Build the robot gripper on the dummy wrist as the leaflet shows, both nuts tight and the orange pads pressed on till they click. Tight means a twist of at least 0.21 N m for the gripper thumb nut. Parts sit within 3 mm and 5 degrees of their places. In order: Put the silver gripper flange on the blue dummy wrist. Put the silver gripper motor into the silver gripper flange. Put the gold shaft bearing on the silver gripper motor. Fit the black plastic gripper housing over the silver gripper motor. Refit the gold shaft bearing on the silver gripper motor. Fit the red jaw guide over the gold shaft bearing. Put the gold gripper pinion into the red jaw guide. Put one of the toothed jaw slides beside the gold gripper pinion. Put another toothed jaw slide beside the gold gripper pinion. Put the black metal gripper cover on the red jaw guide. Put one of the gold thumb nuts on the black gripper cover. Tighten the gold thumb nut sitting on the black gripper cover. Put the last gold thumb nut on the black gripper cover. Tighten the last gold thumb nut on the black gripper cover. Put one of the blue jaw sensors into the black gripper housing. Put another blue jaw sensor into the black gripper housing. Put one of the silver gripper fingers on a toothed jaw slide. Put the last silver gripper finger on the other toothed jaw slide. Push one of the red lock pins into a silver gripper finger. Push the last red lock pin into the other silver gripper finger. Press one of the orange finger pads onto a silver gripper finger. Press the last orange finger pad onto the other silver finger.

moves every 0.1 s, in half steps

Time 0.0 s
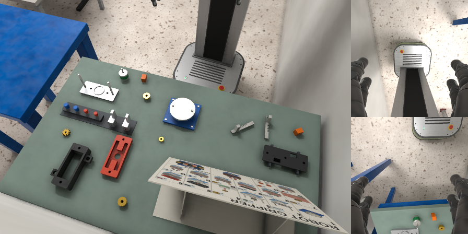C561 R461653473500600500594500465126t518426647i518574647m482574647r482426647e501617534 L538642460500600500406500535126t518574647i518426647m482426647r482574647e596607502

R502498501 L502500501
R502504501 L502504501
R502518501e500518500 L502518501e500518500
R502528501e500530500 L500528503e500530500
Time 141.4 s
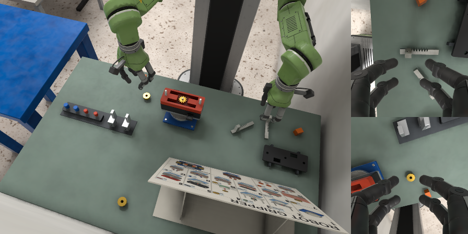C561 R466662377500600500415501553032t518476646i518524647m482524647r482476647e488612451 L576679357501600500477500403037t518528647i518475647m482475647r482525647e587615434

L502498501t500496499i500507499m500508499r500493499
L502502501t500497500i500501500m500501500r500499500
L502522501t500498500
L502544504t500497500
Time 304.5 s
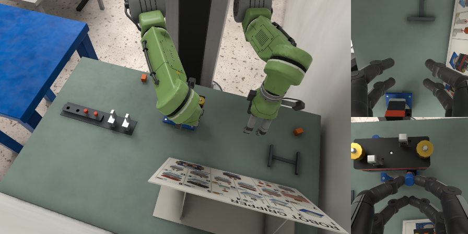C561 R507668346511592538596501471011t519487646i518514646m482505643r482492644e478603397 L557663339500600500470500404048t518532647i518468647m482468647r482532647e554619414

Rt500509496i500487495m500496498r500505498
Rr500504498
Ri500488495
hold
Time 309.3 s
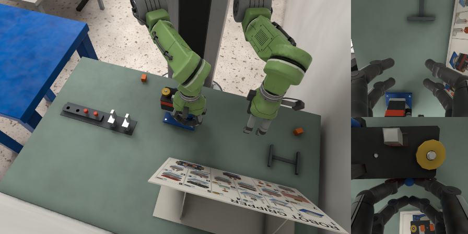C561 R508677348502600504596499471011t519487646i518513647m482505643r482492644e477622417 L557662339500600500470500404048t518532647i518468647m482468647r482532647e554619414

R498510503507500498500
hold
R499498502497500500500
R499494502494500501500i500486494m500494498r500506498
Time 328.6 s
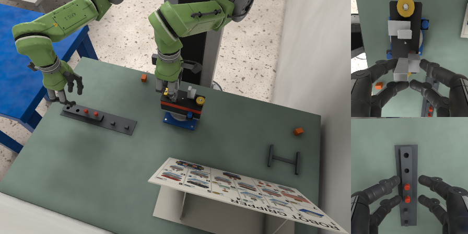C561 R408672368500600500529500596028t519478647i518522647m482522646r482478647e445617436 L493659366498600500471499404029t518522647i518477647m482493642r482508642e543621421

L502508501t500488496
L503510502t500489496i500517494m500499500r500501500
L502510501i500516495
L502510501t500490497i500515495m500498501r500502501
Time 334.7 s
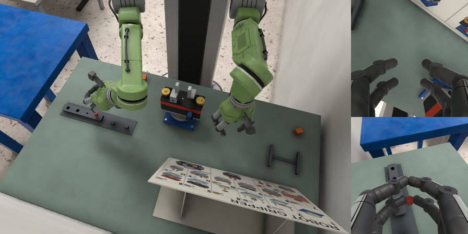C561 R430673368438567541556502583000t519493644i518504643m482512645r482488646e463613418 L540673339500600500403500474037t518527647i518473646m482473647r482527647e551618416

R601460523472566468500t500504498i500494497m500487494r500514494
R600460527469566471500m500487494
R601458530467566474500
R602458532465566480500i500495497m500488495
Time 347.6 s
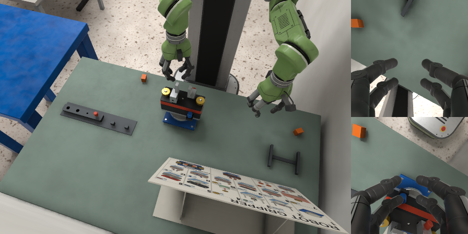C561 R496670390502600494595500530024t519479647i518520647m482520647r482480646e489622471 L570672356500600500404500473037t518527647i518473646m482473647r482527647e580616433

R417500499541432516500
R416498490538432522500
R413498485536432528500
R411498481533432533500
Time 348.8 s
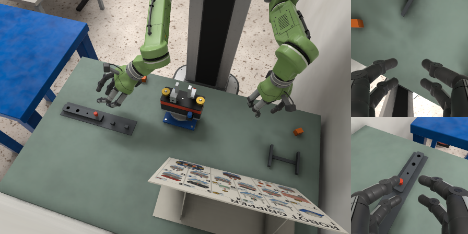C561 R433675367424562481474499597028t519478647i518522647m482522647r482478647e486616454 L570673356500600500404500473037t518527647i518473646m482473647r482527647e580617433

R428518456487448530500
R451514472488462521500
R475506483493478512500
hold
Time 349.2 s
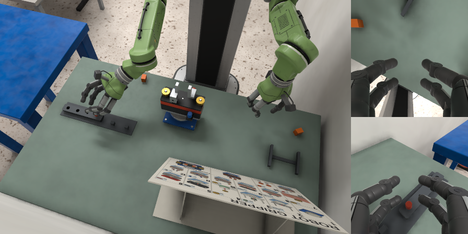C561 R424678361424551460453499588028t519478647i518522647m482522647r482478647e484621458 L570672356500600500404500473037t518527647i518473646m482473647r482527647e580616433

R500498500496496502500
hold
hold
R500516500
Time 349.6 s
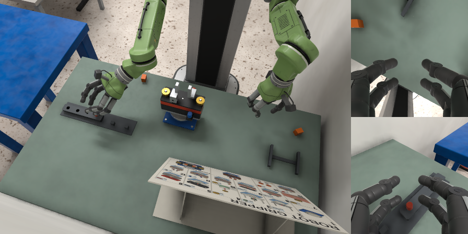C561 R424678361424550458452500588028t519478647i518522647m482522647r482478647e484622459 L570672356500600500404500473037t518527647i518473646m482473647r482527647e580616433

R500534500
R500536500
R502532501t500503500i500497500m500496500r500503500
R502520501500500500500t500508500i500492500m500491500r500508500
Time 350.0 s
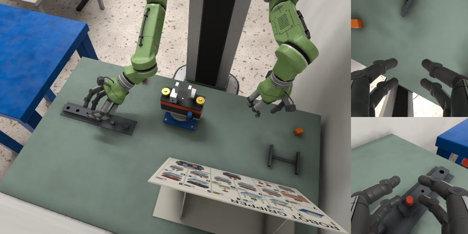C561 R424686361424550459452500588026t519479646i518521647m482521647r482479647e484624457 L570673356500600500404500473037t518527647i518473646m482473647r482527647e580616433

R502508501t500504500i500497500m500497499r500503500
Rt500505498i500492497m500491497r500508497
Rt500502500i500498500m500497500r500502500
Rt500504501i500496501m500496501r500504501
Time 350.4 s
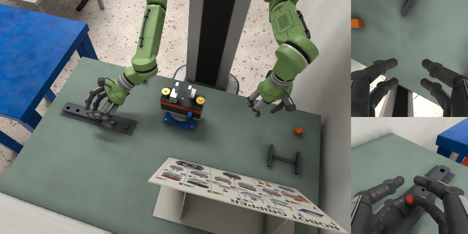C561 R424686360424550459452500588013t519485646i518515646m482514646r482485646e484624456 L570672356500600500404500473037t518527647i518473646m482473647r482527647e580616433

Rt500502501m500503501r500497501
Rt500504500i500496500
Rt500504498i500493497m500491497r500508497
Rt500511495i500485493m500481493r500518493
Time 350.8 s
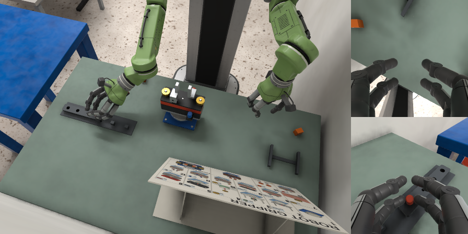C561 R424686360424550459452500588004t519490646i518510645m482513646r482486646e484624456 L570673356500600500404500473037t518527647i518473646m482473647r482527647e580616433

Rt500500501i500500501m500498500r500501500
Rt500500501i500499500m500497498r500503499
Rt500504499i500494498m500490496r500510496
Rt500508496i500489494m500486494r500514494
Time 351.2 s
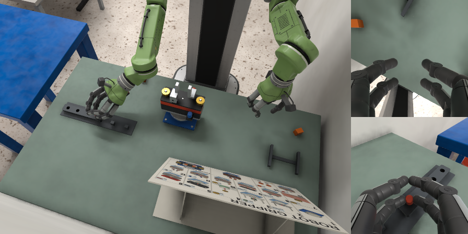C561 R424686360424550459452500588000t519492645i518505644m482512646r482487646e484624456 L570672356500600500404500473037t518527647i518473646m482473647r482527647e580616433

Rt500497501i500505502m500498501r500503501
Rr500503501
Rr500504501
Rm500497500
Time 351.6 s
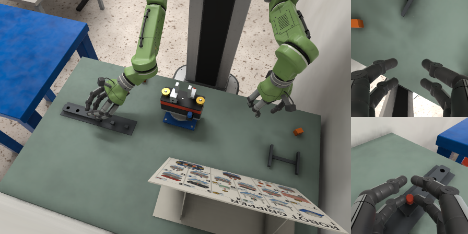C561 R424686360424550459452500588005t519489647i518510646m482513648r482487648e484624456 L570672356500600500404500473037t518527647i518473646m482473647r482527647e580616433

Rr500505499
Rm500495499r500505499
hold
Rm500494498r500505498
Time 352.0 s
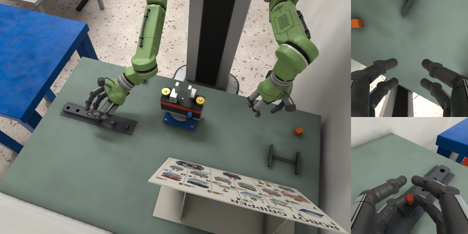C561 R424686360424550459452500588006t519489647i518511646m482514648r482487648e484624456 L570672356500600500404500473037t518527647i518473646m482473647r482527647e580616433

Rr500506498
Rm500494497
Rm500493497
R499494502r500506497 L506500499
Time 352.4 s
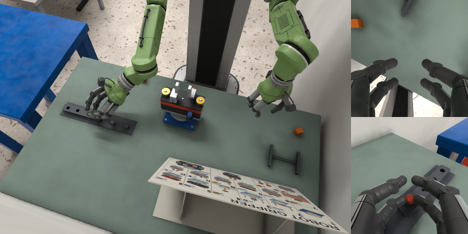C561 R424686360424550459452500588006t519489647i518511646m482513648r482488648e484624456 L570673356500600500404500473037t518527647i518473646m482473647r482527647e580616433

R499476502m500493497 L519504495
R505458504501504498500m500492497r500507497 L538510487
R519450512505516491500r500507497 L561518477
R538450522508532483500m500492497r500508497 L581524467
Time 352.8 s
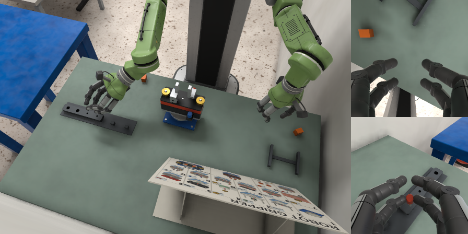C561 R427678363423555466460500592006t519489647i518511646m482513647r482487647e485621457 L580676352499600500404500473037t518527647i518473646m482473647r482527647e581617430

R559452531514550473500 L595526460
R576454539514564463500m500491496 L598528459
R582454544510568457500 L590526463
R581456546506570457500r500509496 L577520469
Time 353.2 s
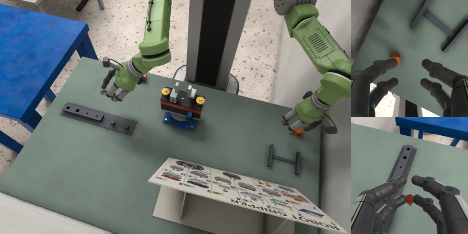C561 R443669372435576504504498600006t519489647i518511647m482512647r482487647e487612448 L601682343499600501404499473037t518527647i518473646m482473647r482527647e587617420

R580454547502572456500m500490496 L554512479
R577456550497572455500 L533506490
R575466553492570455500r500510496 L514502498
R577480555485570458500
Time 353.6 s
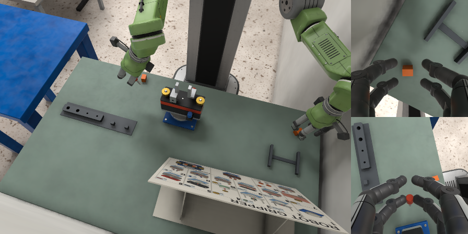C561 R462661384471593524551494585006t519489647i518511647m482513647r482487647e485604445 L607684341499600500404499473037t518527647i518473646m482473647r482527647e590616416

R577490555481572460500m500489496
R577496555478572463500
R578500553473570466500r500511496
R576500542469568471500e511546600 Le500498497
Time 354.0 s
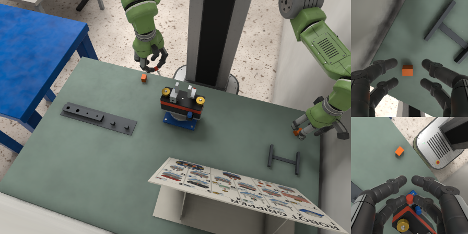C561 R480661395507599510586489550006t519489647i518511647m482512647r482487647e485610461 L607684341500600500404500473037t518527647i518473646m482473647r482527647e590616416

R573500507466570476500m500488496
R571506477463570479500r500512496
R566520468459568484500
R561532471457568490500m500488495
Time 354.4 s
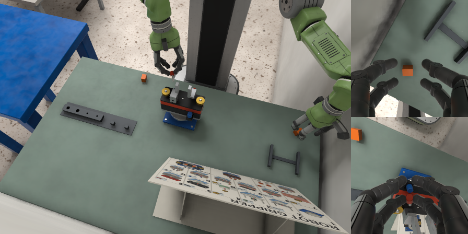C561 R495664389515596475599485505006t519489647i518511647m482512647r482487647e488623477 L607684341500600500404500473037t518527647i518473646m482473647r482527647e590616416

R554536483459564494500r500513495
R544534496462556496500m500487495
R530526501470542499500
R517516501480526500500
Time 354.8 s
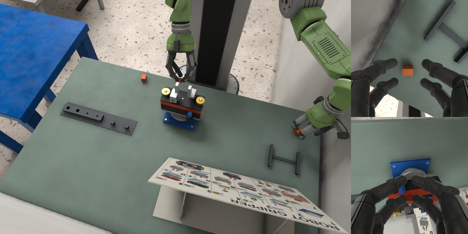C561 R503670387502586450595482473006t519489647i518511647m482512647r482487647e485629492 L607684341500600500404500473037t518527647i518473646m482473647r482527647e590616416

R507506501490512500500r500514494
R500502500m500487494
hold
R500500503m500486494r500514494
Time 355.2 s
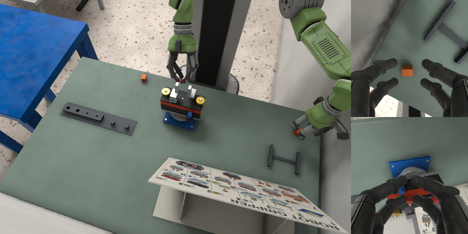C561 R504671386501585448594481471006t519489647i518511647m482512647r482488647e484629493 L607684341500600500404500473037t518527647i518473646m482473647r482527647e590616416

hold
Rr500515494
L498498503
hold
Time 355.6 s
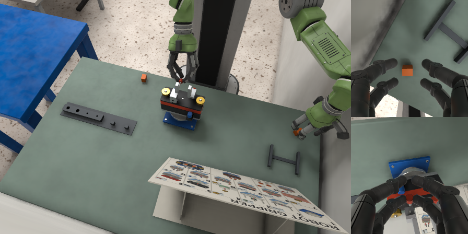C561 R504671387501585447594481471006t519489647i518511647m482512647r482488647e484629493 L607684341500600500404500473037t518527647i518473646m482473647r482527647e590616416

Rm500485494r500515493
Rr500516493
hold
hold
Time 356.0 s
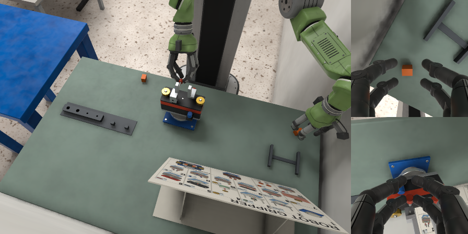C561 R504671387501585447594481471006t519489647i518511647m482512647r482488647e484629493 L607684341500600500404500473037t518527647i518473646m482473647r482527647e590616416

R495498491497500500500m500485493r500516493
R488498476496502502500m500484493
R487498467496502502500
R489498469496502502500r500517493
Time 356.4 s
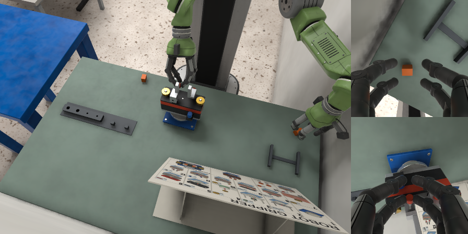C561 R502670381500584445594481470006t519489647i518511647m482512647r482488647e485630490 L607684341500600500404500473037t518527647i518473646m482473647r482527647e590616416

R492498481497502500500
R495498494
Rr500517492
Rm500483493
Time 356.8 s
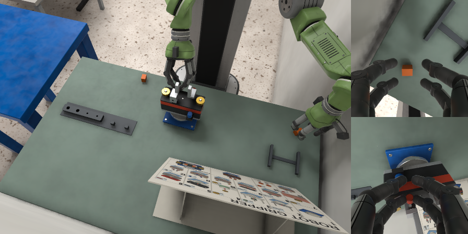C561 R501670379499583445593481470006t519489647i518511647m482512647r482488647e486631488 L607684341500600500404500473037t518527647i518473646m482473647r482527647e590616416

Rr500518492
hold
R498498499m500483492
R496498495
R498500493m500482492r500518492
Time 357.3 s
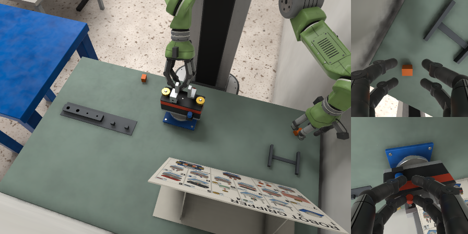C561 R501670378499583445593481470006t519489647i518511647m482512647r482488647e486631487 L607684341500600500404500473037t518527647i518473646m482473647r482527647e590616416

R498500493
R496498492
R496498492r500519492
hold
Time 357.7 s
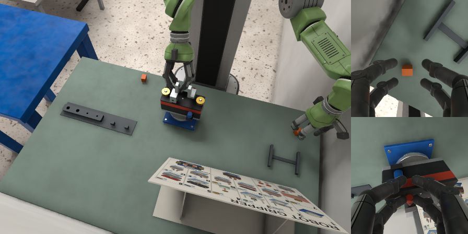C561 R500670376499583445593481470006t519489647i518511647m482512647r482488647e486631485 L607684341500600500404500473037t518527647i518473646m482473647r482527647e590616416

Rm500482492
Rr500519491
Rm500481491
Rt500498500i500502500m500484492r500517492
Rt500494500i500506500m500488492r500513492
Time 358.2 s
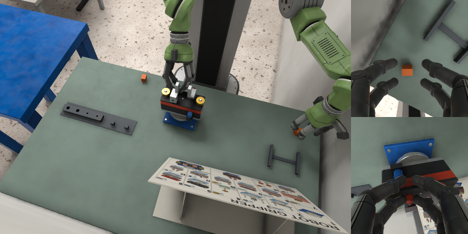C561 R500670376499583445593481470007t519488647i518511647m482512647r482488647e486631485 L607684341500600500404500473037t518527647i518473646m482473647r482527647e590616416

Rm500489493r500512492
Rm500490493r500511493
Rt500497500r500510494
Rm500491495r500509495
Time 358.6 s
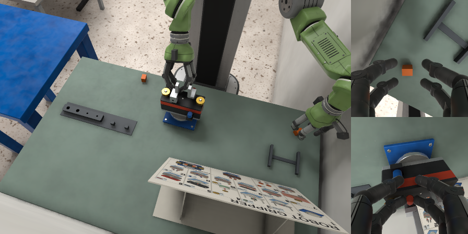C561 R500670376499583445593481470016t519484646i518517647m482513644r482488644e486631485 L607684341500600500404500473037t518527647i518473646m482473647r482527647e590616416

Rm500491496r500508496
Rt500498501m500492497r500507497
Rm500493498r500506498
Rt499497501m500494498
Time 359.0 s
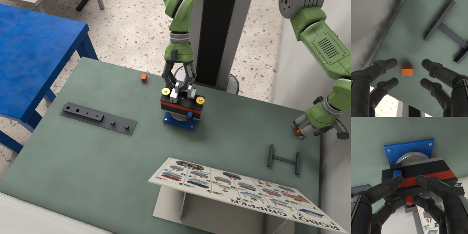C561 R500670376499583445593481470017t519484646i518517647m482513644r482488644e486631485 L607684341500600500404500473037t518527647i518473646m482473647r482527647e590616416

Rm500494499r500505499
R499498504502500504500m500495499r500504499
R501498508507498508500t500497501r500503500
R503498510511498509500t500500501m500496500r500503500
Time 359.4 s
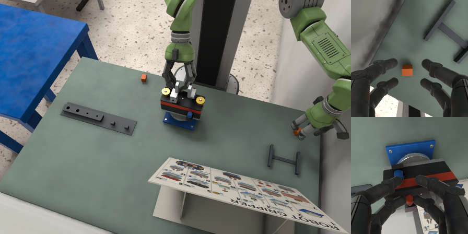C561 R500670376497585447594484470020t518481647i518517647m482513645r482487645e487631484 L607684341500600500404500473037t518527647i518473646m482473647r482527647e590616416

R503498510511498509500t501502500m500497500r500502500
R503496510511498509500m500498500r500502500
R503498512511498509500m500499499r500501500
R504498511511498509500
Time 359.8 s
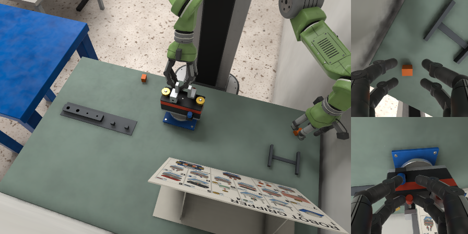C561 R501670379492588454595493470018t519483647i518517647m482513646r482486646e487630481 L607684341500600500404500473037t518527647i518473646m482473647r482527647e590616416

R503498510511500509500t500503500i500498500m500499500r500501500
R501500508508500506500t500506500i500495500m500501501r500499500
R501500508m500502501
R501500506502500501500t500506500i500495500r500499500
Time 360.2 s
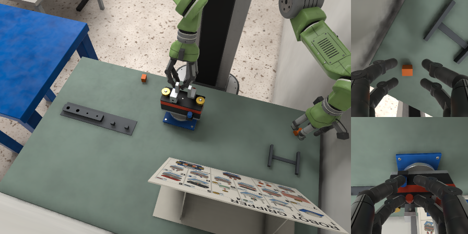C561 R501670380488590459595499470010t519488647i518514647m482514646r482485646e488629479 L607684341500600500404500473037t518527647i518473646m482473647r482527647e590616416

Rt500506500i500495500
Rt500506500i500495500
Rt500505500i500495500
Ri500495500
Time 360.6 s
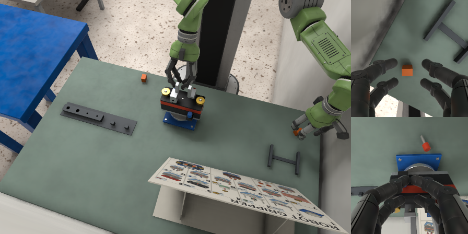C561 R501670380488591459595500470000t519494647i518509647m482515647r482485646e488629478 L607684341500600500404500473037t518527647i518473646m482473647r482527647e590616416

Rt500503498i500496498m500496498r500503499
Rt500508496i500489495m500488496r500511497
Rt500514493i500481490m500480492r500519492
R497498498t500516491i500477487m500479490r500521490
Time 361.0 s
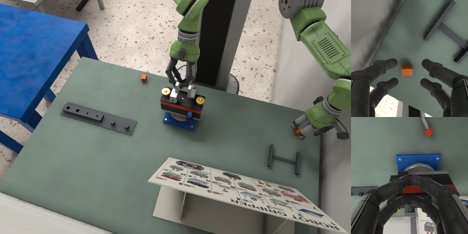C561 R501670380488591459595500470000t519496646i518507646m482506643r482493644e488629478 L607684341500600500404500473037t518527647i518473646m482473647r482527647e590616416

R495498494t500516492m500485493
R496498492r500515493
R496496492
R496496492m500486493
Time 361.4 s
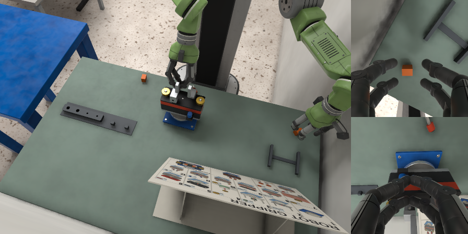C561 R501670378488591459596500470000t519497646i518507646m482505643r482494643e488629477 L607684341500600500404500473037t518527647i518473646m482473647r482527647e590616416

R495496494i500477488
R495498494t500510494i500482491m500490495r500511495
R496498492t500500498i500494497m500499500r500502500e502492491
R496498492t500493500i500504500m500506503r500495503
